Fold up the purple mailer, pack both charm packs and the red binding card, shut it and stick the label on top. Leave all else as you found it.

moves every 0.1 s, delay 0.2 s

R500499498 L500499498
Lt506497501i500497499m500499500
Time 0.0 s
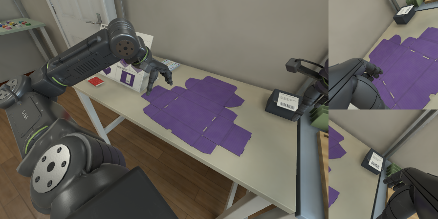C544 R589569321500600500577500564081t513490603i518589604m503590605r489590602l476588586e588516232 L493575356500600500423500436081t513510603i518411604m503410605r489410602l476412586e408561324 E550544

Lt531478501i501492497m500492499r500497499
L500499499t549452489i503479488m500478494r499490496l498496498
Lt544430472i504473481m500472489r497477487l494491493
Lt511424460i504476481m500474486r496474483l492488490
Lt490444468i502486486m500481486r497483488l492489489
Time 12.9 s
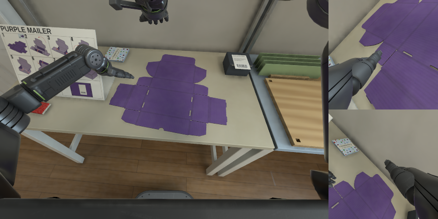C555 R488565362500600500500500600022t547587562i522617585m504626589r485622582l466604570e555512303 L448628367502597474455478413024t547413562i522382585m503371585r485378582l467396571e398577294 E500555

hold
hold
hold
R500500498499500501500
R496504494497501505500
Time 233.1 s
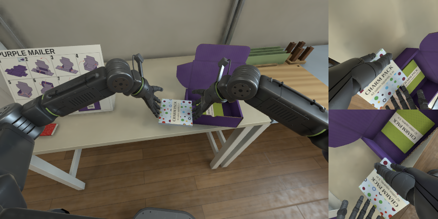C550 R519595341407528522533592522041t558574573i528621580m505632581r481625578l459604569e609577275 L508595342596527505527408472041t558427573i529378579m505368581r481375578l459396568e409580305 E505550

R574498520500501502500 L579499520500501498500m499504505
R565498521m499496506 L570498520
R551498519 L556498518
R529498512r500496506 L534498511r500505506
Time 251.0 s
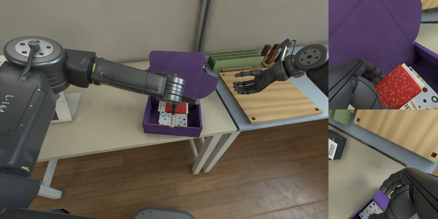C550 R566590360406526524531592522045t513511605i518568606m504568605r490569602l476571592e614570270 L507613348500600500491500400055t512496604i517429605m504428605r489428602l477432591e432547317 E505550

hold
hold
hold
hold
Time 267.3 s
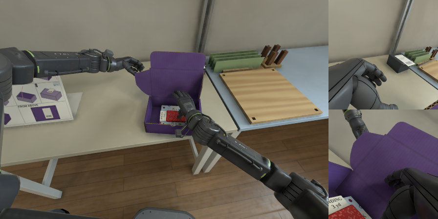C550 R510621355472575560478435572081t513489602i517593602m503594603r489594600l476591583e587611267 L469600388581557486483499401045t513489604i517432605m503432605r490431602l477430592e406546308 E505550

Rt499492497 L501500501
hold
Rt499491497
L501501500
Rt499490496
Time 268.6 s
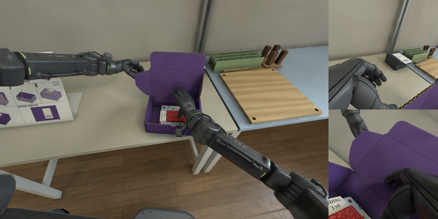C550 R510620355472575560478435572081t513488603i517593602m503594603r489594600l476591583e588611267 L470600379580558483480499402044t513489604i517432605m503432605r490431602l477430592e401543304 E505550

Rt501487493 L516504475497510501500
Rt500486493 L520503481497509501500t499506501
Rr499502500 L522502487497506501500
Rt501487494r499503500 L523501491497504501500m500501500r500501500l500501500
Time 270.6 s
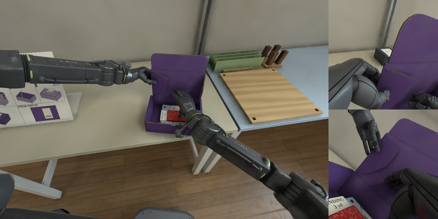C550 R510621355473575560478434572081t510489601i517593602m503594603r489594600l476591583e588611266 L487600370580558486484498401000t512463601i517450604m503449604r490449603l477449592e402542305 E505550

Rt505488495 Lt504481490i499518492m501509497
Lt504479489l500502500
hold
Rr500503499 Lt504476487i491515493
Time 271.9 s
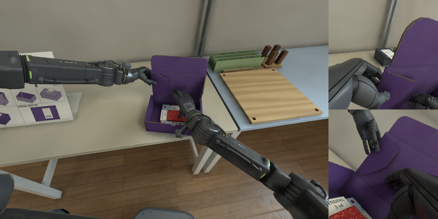C550 R510621355473575561478434572081t510489602i517593602m503594603r490593601l476591583e587612267 L487600370580558487484499401003t510466602i523451605m504450604r489450602l477452592e402543305 E505550

L499501499495507500500t502502500i500499499m500498499r500497500l500495500
Rt505488495 L496502497494509501500t502511502i498493500m500491500r500495499l500491500
Rt503488495 L493502496494509501500t503509502i496492500m499494500r500494499l500494500
L490502496494508501500t503514502i494492500m499489501r500492499l500492500
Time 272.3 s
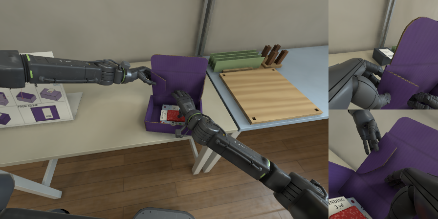C550 R510621355473575560478434572081t510490602i517593602m503594603r490594600l476591583e587611267 L487600370580557480478496402009t511469602i525448605m504447604r490447603l477449592e404541306 E505550

Rt505488495 L488502495494508501500i492495500m500497501r500493499
Rt504488495 L482499497496505501500t502513500i492492499m500493500r500490499l500490500
Rt501489495r499503499 L475495500498501501500t500503500i493496500m500499500r500496500l500495500
R500505501503500501500t503488495r498503499 L468486514503497500500t499504500i495492499m500494499r500495501l500492500
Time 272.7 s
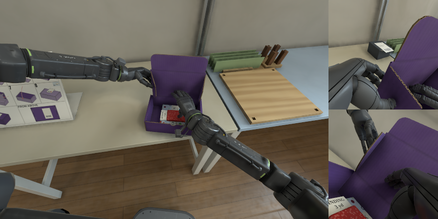C550 R510621355473575560478434572081t510490602i517593602m503594603r490594600l476591583e587611267 L482601368576556468468489406037t514485605i517436605m503436606r490437601l477439592e405539306 E505550

R500504502506500502500t502486494i500504498m500504498r498506497l500504498 L465475531510493499500t499504500i497491499m500493500r500496501l501494500
R500502503508500503500t504484494r500502498 L471466542523486497500i502495500m500495500
R500502504509500503500t503485493i500505497m500505497r501502498l500504497 L481460544534478496500i504500501l500496500
R499503504508500503500t504483492i500505496m500505496r501502498l500504496 L493459538540472497500i504503501m501501500
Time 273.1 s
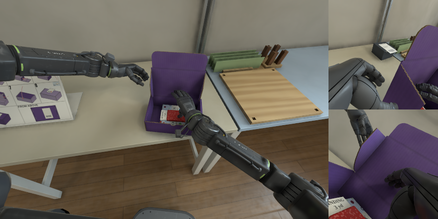C550 R510620355472573563478432570081t510487601i517594601m503595603r488599598l476593582e587613266 L473595374578558475473495404048t513489605i513428604m503429605r490431602l477431592e400539303 E505550

R499504504507500502500t503485492 L502459533540468499500i503503501
R499505504506500502500t503483491i500507495m500506495r500506496l500505495 L512456530532467505500e499550502
R499505505506500502500t504484490e489510493 L525452529521468514500e522506519
R499506506t504489493i500500501m500500501r500499500l500502498e489508494 L541454524505476523500e544455531
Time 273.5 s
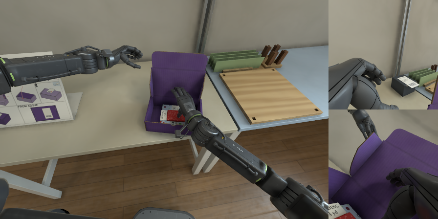C550 R509619357470567568480426564081t511480599i518600597m503601598r489601596l476596580e585615264 L472582389579556525502539408049t513491604i517430605m504429605r490430602l477428592e393556299 E505550

Rt507485489i500503498m500503498r500503497l499503497e489506495 L551465516489488531500
R499507505502501502500t509481485i500506495m500506495r500506494l498506494 L551478508477497535500e572416524
R499507503t505482484m500507494r500509493 L553489497472504536500e578433518
Rt507482483r500508494 L557498486471509533500
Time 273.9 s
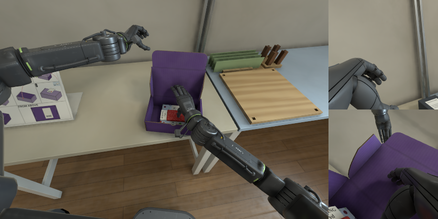C550 R509618358470565569480424562081t513474595i518604595m503604596r489604593l477598578e584615265 L483569398553572544513545411049t513491604i518430606m504429605r490430602l477428592e410536309 E505550

Rt503483483r500505496l499504495 L553508478478510524500
Rt503483483 L541512478486507514500
Rt501483483r500500499 L522511485
Rt502483482r500498502 L509506492498501503500
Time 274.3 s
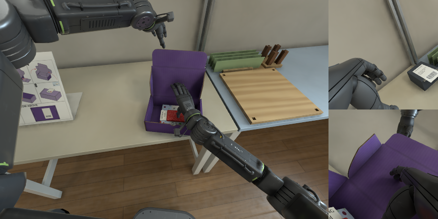C550 R508618358469565570481424562081t513472592i518610590m503610591r490614585l475604571e583615264 L501570392524596514492516402049t513492604i518430606m504429605r490430602l477428592e431526313 E505550

R500506499t503483482
Rt503483482r500498502
hold
Rt503485484r500498501
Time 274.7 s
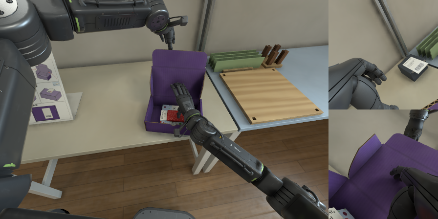C550 R508618358469565570481424562081t512470589i518610590m503610591r490612587l474605571e583615264 L504572390522597512491514401049t513492604i518430606m504429605r490430602l477428592e434526313 E505550

Rt504485484
L500499499
hold
Rt504485485 L500499498
Rr500501500
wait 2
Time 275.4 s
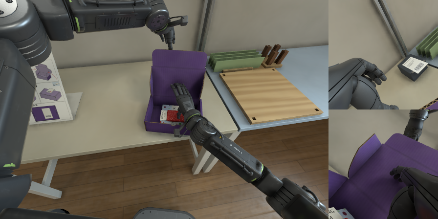C550 R508618358469565570481424562081t513469588i518610590m503610591r490610588l474605571e583616264 L504571390522597512491514401049t513491604i518430606m504429605r490430602l477428592e434526313 E505550

Rt503485486 L501499492500501499500
Rr499500500 L502498484500502499500
L501497473e486490493
L498498465e483486490
L497502462501501500500t500501500
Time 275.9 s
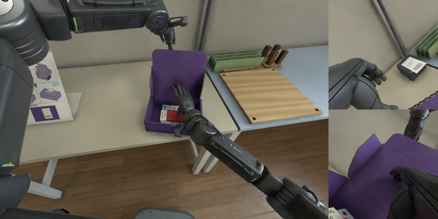C550 R508618358469565570481424562081t513469589i518610590m503610591r490611588l474605571e583616264 L504571386522597512490514402049t513491604i518430606m504429605r490430602l477428592e431525312 E505550

L496507464503501500500t500503500i500499500r500499500l500499500
Rt503485485 L497513470
Rr496502499 L497518476501500500500t500506500
R500507503499500500500r496503499 L498522483498500500500t500507500
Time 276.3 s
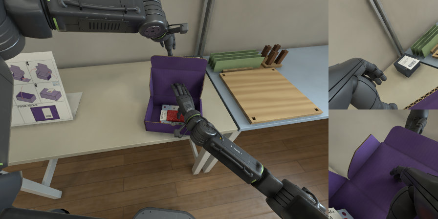C550 R508618358469563571481423561081t513469589i518610590m503610591r492609589l474605571e582616263 L503572375523596514489517402045t512487604i518430606m504429605r490429602l477427592e425521309 E505550

Rr495503499 L499526489495500500500t500509500l500501500e499506503
Rt503485485r495504498 L499530493492500501500t500510500i500501500r500501500
L500531494491500501500t500511500
Rt502485486r495504498 L500523496493500501500t500513500
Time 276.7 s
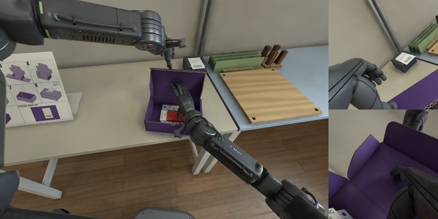C550 R508618359469563571481423561081t513469588i518610590m503610591r491609589l474605571e582616264 L503578369523597512489515402044t513486604i518430606m504429605r490429602l477428592e423523310 E505550

Lt499511500
Rr496503498
Lt499501500r500501500l500501500
Rt502485487 Lt500490500i500504500m500502500r500505500l500505500
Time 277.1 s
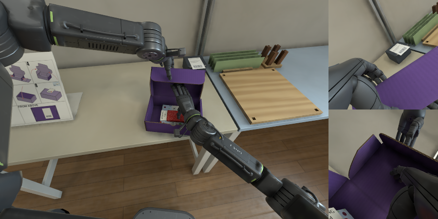C550 R508618359469564570481424562081t513468588i518610590m503610591r489611588l474605571e583616264 L503585367522597505489507401055t513497604i518430606m504429605r490430602l477428592e424525310 E505550

Rt501494497i500497503m500497503r499498502l501497503 Lt500480499i500508499m500504499
R501504500t500506506i500491507m500492507r500491507l502493508 Lt501472497i499512499m500506499r500503500
R501503500t500511508i500487509m500488509r500488509l502489511 Lt501478497i499510499r500503500
R500501498t500511508i500486509m500487509r500487509l501489510 Lt500488498i500510499m500506500l500504500
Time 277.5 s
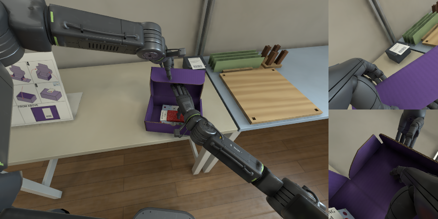C550 R508618358469565570481424562081t513469590i518607593m503608594r490610589l476601575e583616264 L503585367522597504489507401040t514485604i518433605m504432605r490432602l477433592e424525311 E505550

R499497495i500488508m500487508r500487508l500489508 Lt499497500m500506500l500507500
R499494491i500489506m500487505r500488507l500491506 Lt499500500i500506499r500501500l500508500
R499493487t500505502i500488504m500487503r500488505l500490506 Lt499501501i500504500
R499493484t500506503i500486502m500488501r500488502 L500501499t499501500l500504500
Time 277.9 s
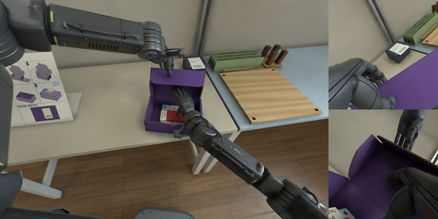C550 R508618356469564570481424562081t513480598i518592603m503592604r490594600l476588586e583616262 L503585367522597504489507401028t514479604i518439605m504438605r490434602l476439592e424525310 E505550

R498493483t500509504i500489500m500489500r500488500l500494503 Ll500501500
R497493481t500509504m500488500r500489500l501493503 Lt499500500
R497493479t500510503i500492499m500489500r500488500l501491502 Lm500501501l501501500
R497493477t500510502i500495500m500495500r500495500l500496502e506501491 Lt499500501
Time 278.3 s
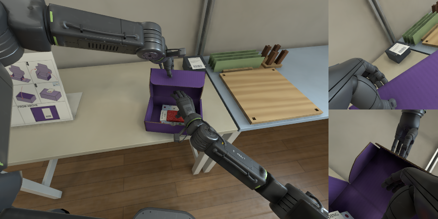C550 R508615351469564571482423561076t513488602i517576605m503577605r490579602l476579590e584617260 L503585367522597504489507401029t514481604i518441605m504439604r490435602l476441592e424525310 E505550

R501492475500498499500t500508501i500495500m500496500r500495500l500496500e513496492
R517485478498489496500t500510500r500497500e543471500 Lt499508500i500494500m500495500r500495500l500494500
R535479482496478493500t500510500i500499500m499500500e570440505 Li500490500m500490500l500486500
R545482486495471491500t500510501i500494500m500497500e579420506 Lt498501500i500498500m500498500r500503500l500494499
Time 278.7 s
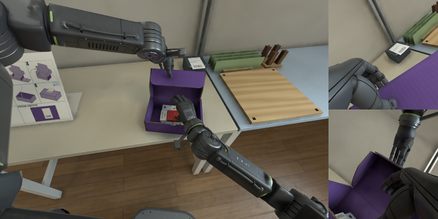C550 R508612343468565569478424561058t513499604i517570605m504570605r490572602l477572592e590615257 L503585367522597504489507401030t514482605i518440605m504440605r490434602l477441592e424525310 E505550

R545491488494469491500t500502500i500499500m500499500 Lt497504500i500496500m500496500r500501500l500494499
R540498488494469491500t500503500i500499500 Lt498505500i500496500m500497500r500498500l500496499
R537502491494471492500i500503500m500501500 Lt498506500l500496500
R535505494494474493500 Lt498505500l500497500
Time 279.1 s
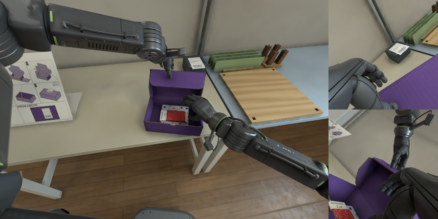C550 R521608337454573551450431552049t513507605i517568605m503569605r490570602l477572591e613587259 L502585367522597504489507401043t513489604i518433605m504433605r490433602l477431592e423525310 E505550

R535507497494476493500 Lt498503500
R533509498494476492500e502441519
R533514503494475491500e494459523 Lt498500500
R532526514493473489500 Lt498499500
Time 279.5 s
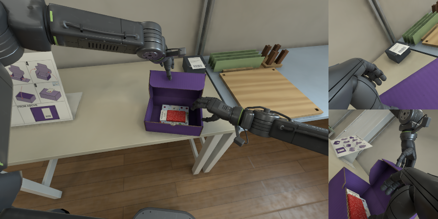C550 R533611335448579532431439538048t513509604i517569605m503569605r490570602l477572591e619563263 L503585367522597504489507401051t513494604i518430605m504431605r490429602l477428592e424525310 E505550

R529533522494475490500 Lt498498500
R519530518496483492500
R508522509 Lt498497500
R502516502
